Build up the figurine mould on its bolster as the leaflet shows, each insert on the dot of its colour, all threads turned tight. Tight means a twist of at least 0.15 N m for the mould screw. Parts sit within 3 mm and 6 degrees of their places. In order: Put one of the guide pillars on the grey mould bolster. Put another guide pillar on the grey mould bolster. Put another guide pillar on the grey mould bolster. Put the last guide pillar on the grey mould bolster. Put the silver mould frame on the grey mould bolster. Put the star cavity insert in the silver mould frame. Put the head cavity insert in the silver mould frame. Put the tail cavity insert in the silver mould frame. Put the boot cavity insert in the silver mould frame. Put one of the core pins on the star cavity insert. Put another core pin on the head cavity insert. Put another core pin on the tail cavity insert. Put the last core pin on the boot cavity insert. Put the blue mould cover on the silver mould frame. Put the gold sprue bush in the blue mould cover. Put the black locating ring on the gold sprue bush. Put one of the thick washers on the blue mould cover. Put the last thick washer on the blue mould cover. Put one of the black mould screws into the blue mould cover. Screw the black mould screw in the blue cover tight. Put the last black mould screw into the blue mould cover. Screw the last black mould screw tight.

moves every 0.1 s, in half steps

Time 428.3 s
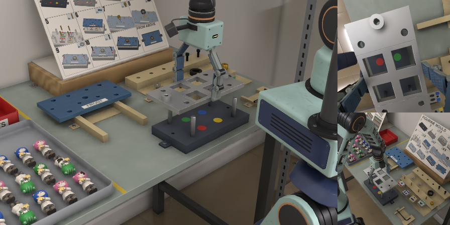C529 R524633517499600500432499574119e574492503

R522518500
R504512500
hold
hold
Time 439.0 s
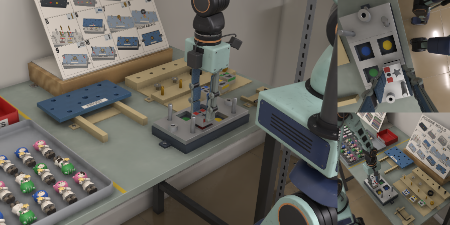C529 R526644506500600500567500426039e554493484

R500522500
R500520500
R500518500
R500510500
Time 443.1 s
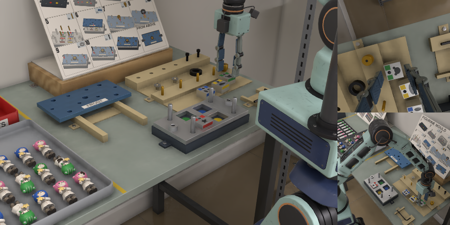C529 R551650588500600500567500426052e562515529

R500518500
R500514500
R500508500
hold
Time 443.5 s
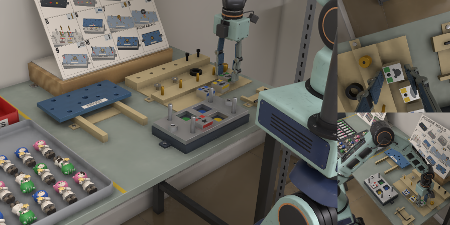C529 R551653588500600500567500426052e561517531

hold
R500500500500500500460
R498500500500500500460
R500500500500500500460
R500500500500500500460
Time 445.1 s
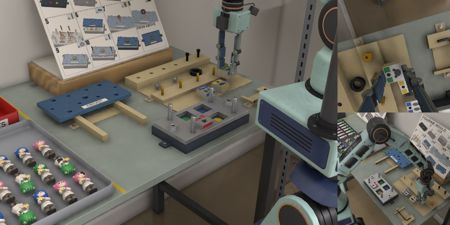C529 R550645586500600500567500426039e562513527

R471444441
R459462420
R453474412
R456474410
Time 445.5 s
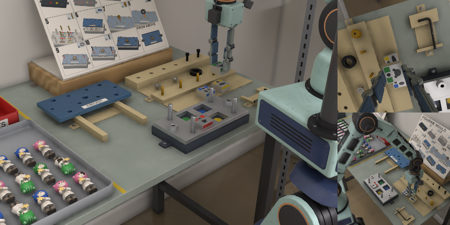C529 R541636569500600501567500426039e560503514

R456474410
R454474410
R453476412
R455476412
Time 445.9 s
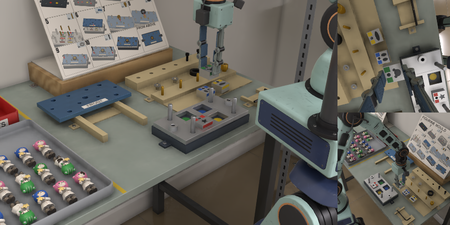C529 R532631549500600501567500426039e560496499

R455474412
R456474410498500502500
R456476410
R455484412
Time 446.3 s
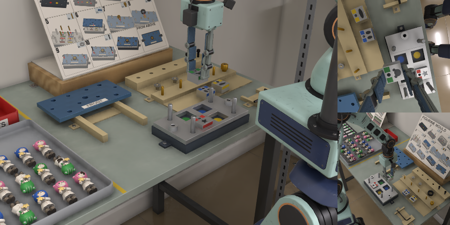C529 R522626529500600501567501426039e562491487

R457512418
R466542431
R478562458
R491566483
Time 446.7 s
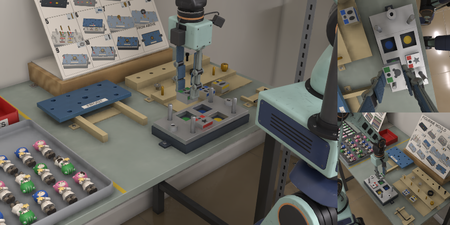C529 R516635517500600500567500426039e556493484

R498552496
R500534500
R500514500
hold
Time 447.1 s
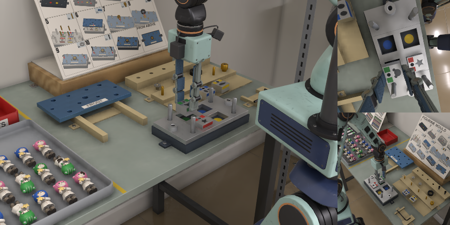C529 R516642517500600500567500426039e550496487

hold
R500508500
R500516500
R500520500
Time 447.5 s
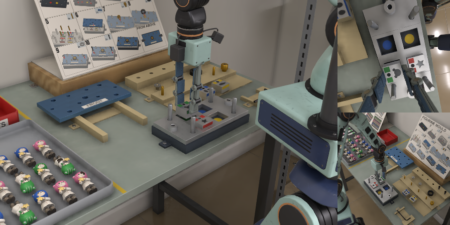C529 R516643517500600500567500426039e549497488

R500520500
R500520500
R500518500
R500510500
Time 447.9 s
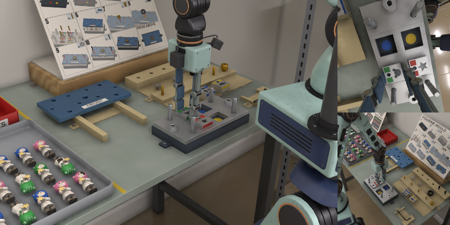C529 R516648517500600500567500426039e546500490

hold
hold
R500504500500500500510
R500504500500500500508
hold
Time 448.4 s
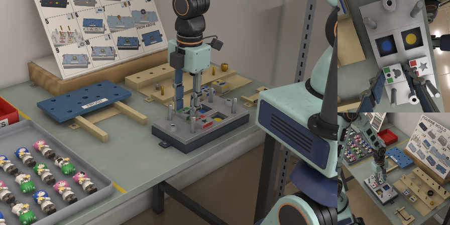C529 R516648517500600500567500426045e545500490

hold
R500490498
R500474500
R503452506500498500505
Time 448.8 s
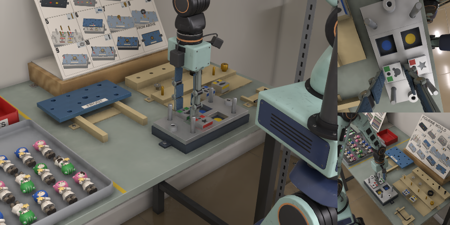C529 R516646517500600500567500426047e547498489

R509432517
R521434540
R536458569500498500500
R546484590500496500500
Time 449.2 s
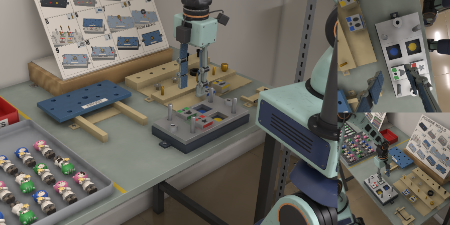C529 R520633525499600500568501427052e557493488

R548496596500494498500
R548500596
R548500596500496500500
R550500597500494500500
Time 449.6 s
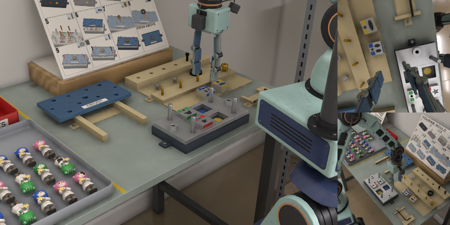C529 R531633547500600500571500430052e560495499

R550500595
R546508592502496498500
R546520592502496500500
R538540575502496500500
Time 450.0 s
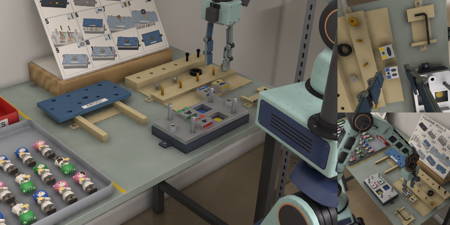C529 R540634565500600499573500432052e562501511

R526558548
R512560523
R503544508
R500526500
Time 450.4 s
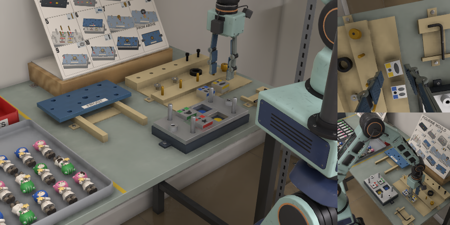C529 R544645574500600499574500433052e560508521

hold
R500502498
hold
hold
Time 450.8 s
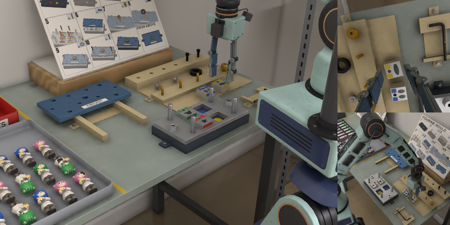C529 R544648574500600500574500433052e560509521

R498518500
R498532500
R500528500
R500514500
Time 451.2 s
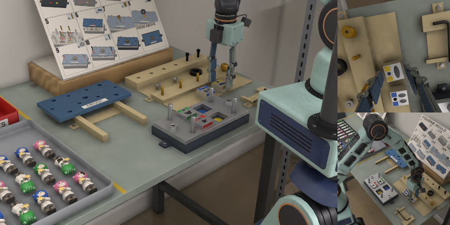C529 R544652574500600500574500433052e559512524

R500506500
hold
hold
R502500498500500500460
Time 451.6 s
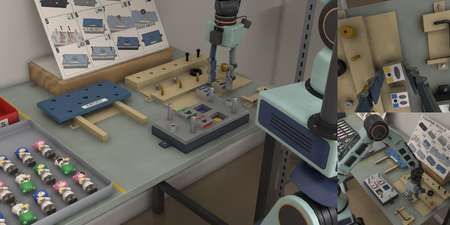C529 R544653574500600500574500433052e558512524

R502500498500500500460
R500500500500500500460
R500500500500500500460
hold
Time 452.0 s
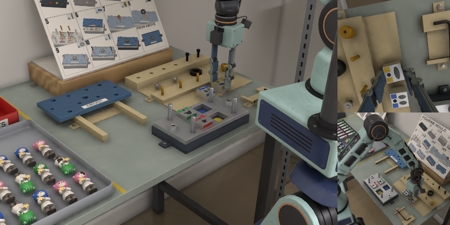C529 R544653574500600500574500433039e558512524

R500500500
hold
hold
R500484500
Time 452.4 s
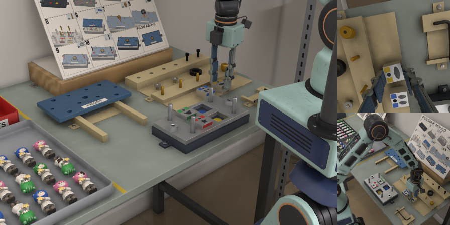C529 R544653574500600500574500433039e558512524

R498468498
R497446484500502500500e515464467
R495430465
R491438437500502500500
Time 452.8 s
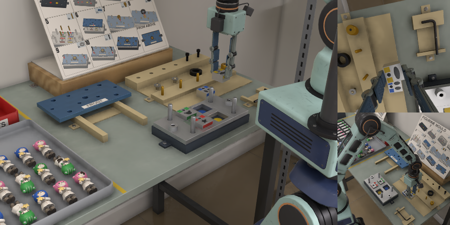C529 R544640568499600501573501432039e561504517

R487456415498504500500
R486464404498504498500
R486464402498504498500
R486466400498504500500
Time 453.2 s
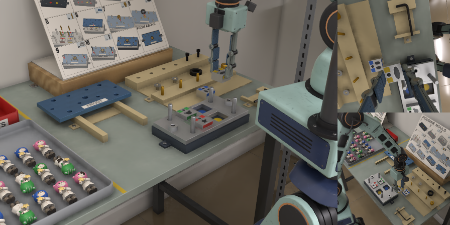C529 R541632547500600501571501430039e564494501

R486466400498504500500
R486466400498504500500
R486474402498504500500
R488502409498504500500
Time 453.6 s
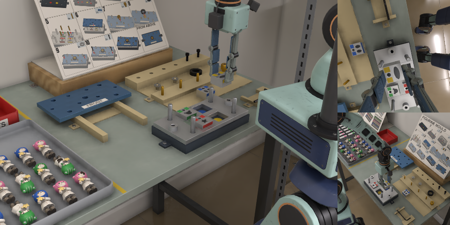C529 R538627526500600501569501428039e571487485

R489532421498504500500
R490556449
R496564478
R500554496
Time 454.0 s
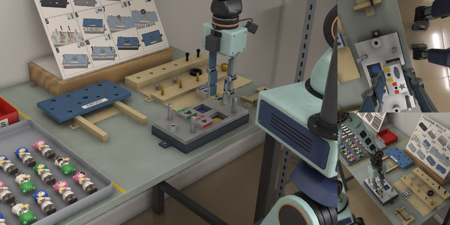C529 R537639517501600500568500427039e564489486

R502534500
R500516500
hold
hold
hold
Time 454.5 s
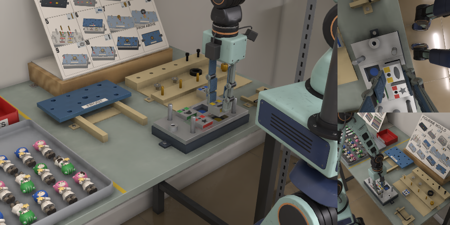C529 R537642517500600500568500427039e561492489

R500508500
R500516498500502500500
R500520498
R500520500
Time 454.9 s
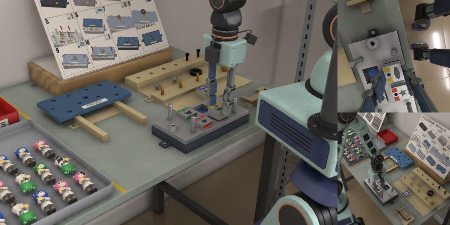C529 R537644516500600500567500426039e558493491

R500520500
R500518500
R500510500
hold
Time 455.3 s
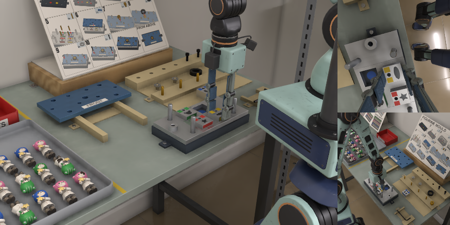C529 R537648516500600500567500426039e556495494

hold
R500504500500500500510
R500504500500500500508
hold
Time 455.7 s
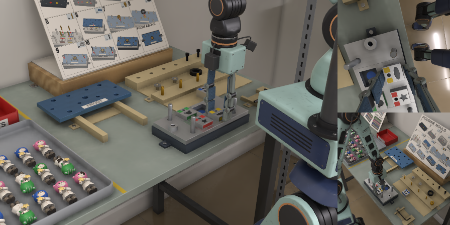C529 R537648516500600500567500426048e556495494

hold
R500492500
R500476500
R500452502500496500500
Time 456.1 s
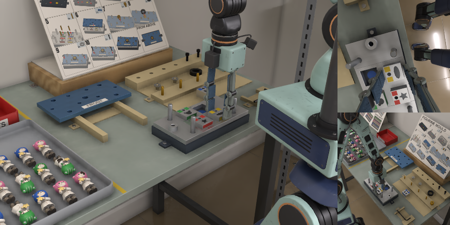C529 R537646516500600500567500426047e557494492

R499430508500492500500
R498432524500476500505
R498454548500452500500
R497484564500434498500
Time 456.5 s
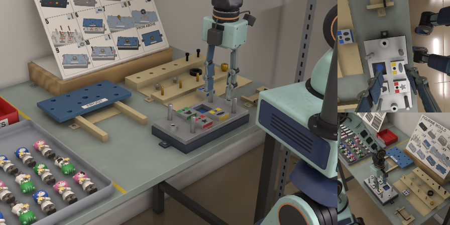C529 R537634520499600500577501436052e568489487

R494508570500428498500
R494520570500428498500
R496522572500428500500
R496522572500428500500
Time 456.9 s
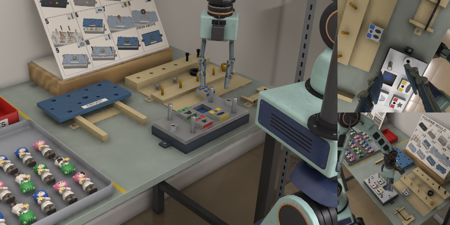C529 R535636537500600500600500492052e565493499

R496522568502428500500
R494524568502428500500
R494522570502428500500
R497522564500436500500
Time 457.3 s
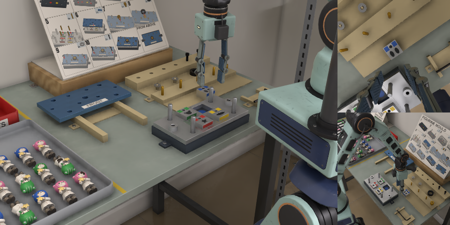C529 R534641550500600500592500539052e565500512

R498522550500448500500
R497524536502462502500
R498526518502480502500
R499520506
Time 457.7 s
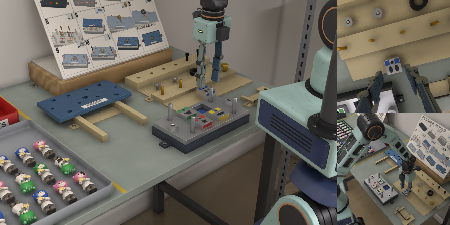C529 R534646560500600499573500568052e566505521

hold
hold
hold
R500518500500502500500
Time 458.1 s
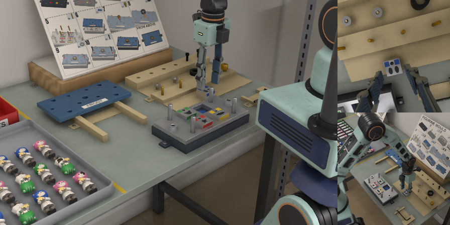C529 R534647561500600500572500569052e566506521

R500534498500504500500
R500530498
R502514500
R502504500
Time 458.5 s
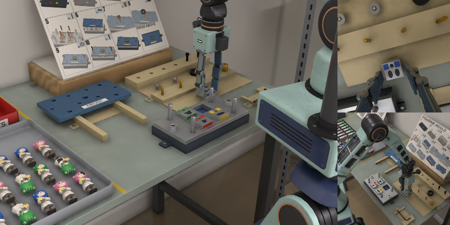C529 R534653560500600500574500568052e564509524

R500502500
hold
R500500500500500500460
R500498500500500500460
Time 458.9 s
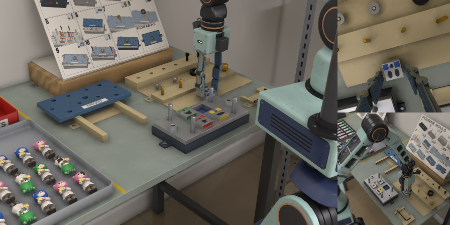C529 R534653561500600500574500568050e564509524

R500500500500500500460
R500500500500500500460
hold
hold
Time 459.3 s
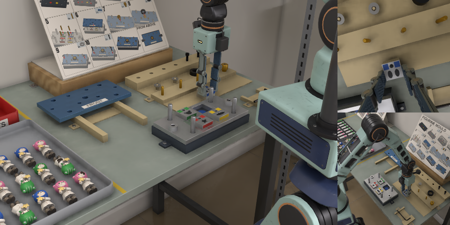C529 R534653561500600500574500568039e564509524

hold
hold
R500486500
R500468498
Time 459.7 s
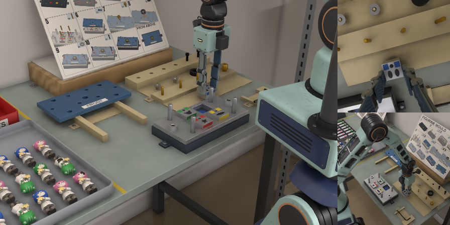C529 R534651561500600500574500568039e564508523

R497444488
R496426476
R492424453
R488432431
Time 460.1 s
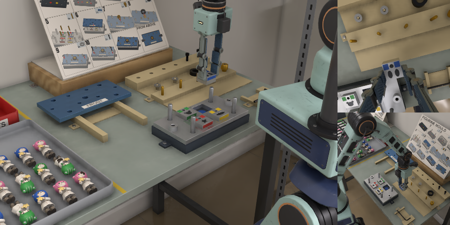C529 R533638555499600500574500568039e569499513

R487440421
R487442417
R487446415
R487462419
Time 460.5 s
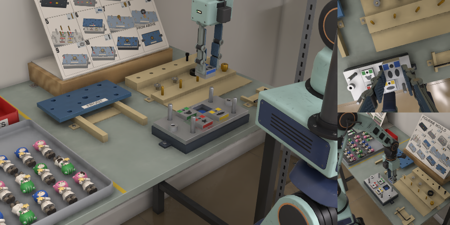C529 R530624535500600501574500568039e573490496

R488510433
R492556453
R494576477
R499570494
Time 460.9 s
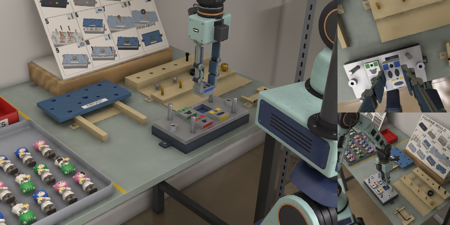C529 R528633526500600500574500568039e569491497

R500550498
R502530500
R502514500
R500504500
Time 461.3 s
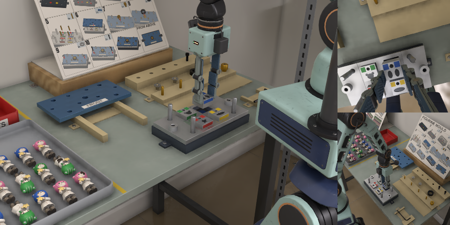C529 R529641526500600500574500568039e564495502

hold
hold
R500508500
R500516500500498500500
R500520500
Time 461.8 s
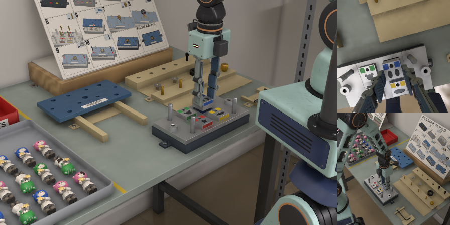C529 R529644526500600500573500568039e563496503

R500522500
R500522500
R500518500
R500510500
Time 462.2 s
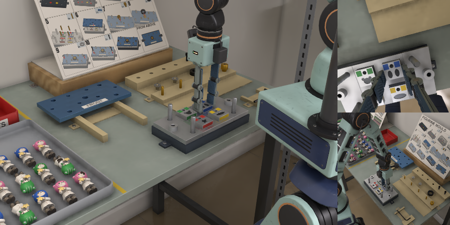C529 R529648526500600500573500568039e560498505

hold
hold
R500504500500500500510
R500504500500500500508
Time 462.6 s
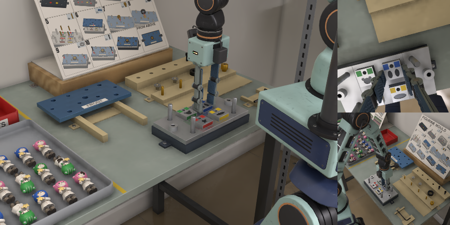C529 R529648526500600500573500568041e559498505

hold
hold
R502490500
R500474500
